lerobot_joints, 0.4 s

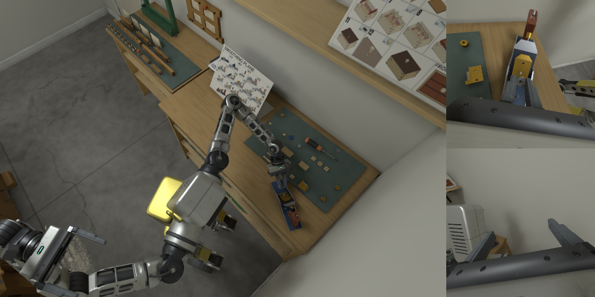R joints 59 145 47 71 -38 115 -158, -39 -273 683, 97 6 -24, 8 -99 7, 110. L joints 68 103 -92 125 -62 33 -54, 348 312 90, 43 -56 -71, -79 -61 0, 19. Torso joints 438. Base. Camera 314 -164 1321, -23 41 -88, 93 37 -7
{"right_j1.pos": 58.7, "right_j2.pos": 145.2, "right_j3.pos": 47.3, "right_j4.pos": 70.9, "right_j5.pos": -37.7, "right_j6.pos": 115.1, "right_j7.pos": -158.2, "right_grip.pos": 100, "left_j1.pos": 68.5, "left_j2.pos": 102.9, "left_j3.pos": -92.1, "left_j4.pos": 124.8, "left_j5.pos": -61.8, "left_j6.pos": 33.1, "left_j7.pos": -54.0, "left_grip.pos": 17, "t1.pos": 437.6, "forward.pos": 0.0, "left.pos": 0.0, "turn_left.pos": 0.0}

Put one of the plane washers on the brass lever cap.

{"right_j1.pos": 58.7, "right_j2.pos": 145.2, "right_j3.pos": 47.3, "right_j4.pos": 70.8, "right_j5.pos": -37.8, "right_j6.pos": 115.1, "right_j7.pos": -158.2, "right_grip.pos": 100, "left_j1.pos": 65.6, "left_j2.pos": 98.1, "left_j3.pos": -95.4, "left_j4.pos": 122.4, "left_j5.pos": -63.3, "left_j6.pos": 27.1, "left_j7.pos": -55.7, "left_grip.pos": 13, "t1.pos": 437.6, "forward.pos": 0.1, "left.pos": -0.1, "turn_left.pos": 0.0}
